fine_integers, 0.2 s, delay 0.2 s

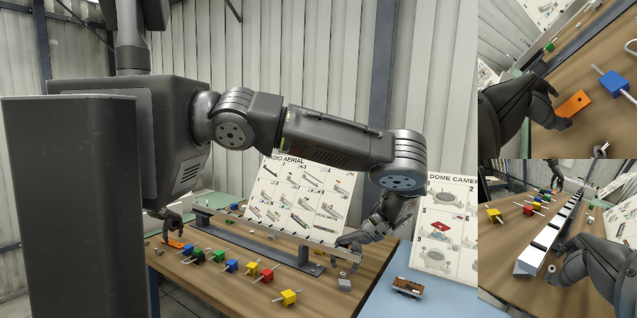R 321 -438 27, -37 16 -92, 40 92 0, 21, tips 12 16 104, 13 63 105, 5 36 62, -8 33 55, -18 33 50. L 353 111 26, 0 0 -100, -96 28 0, 32, tips 12 -9 105, 12 -69 106, 6 -37 62, -8 -34 56, -18 -33 50. Base. Camera -438 -373 454, 94 29 -17, 30 -96 -1
32134,-43799,2661,-5530,-26785,-1119,2098,1231,1611,10424,1277,6315,10517,549,3624,6196,-816,3326,5528,-1807,3273,4957,35267,11135,2600,18781,-25144,-35,3162,1245,-876,10489,1228,-6943,10578,555,-3654,6226,-806,-3367,5585,-1778,-3325,4985,0,0,0

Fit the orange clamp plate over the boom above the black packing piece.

32139,-43801,2659,-5529,-26783,-1118,2108,1218,1622,10423,1295,6348,10491,551,3637,6145,-818,3354,5459,-1790,3273,4961,34858,10906,1618,18819,-25197,110,2556,1245,-1276,10489,1228,-6543,10578,554,-3651,6232,-807,-3368,5597,-1760,-3326,4991,13,-2,2
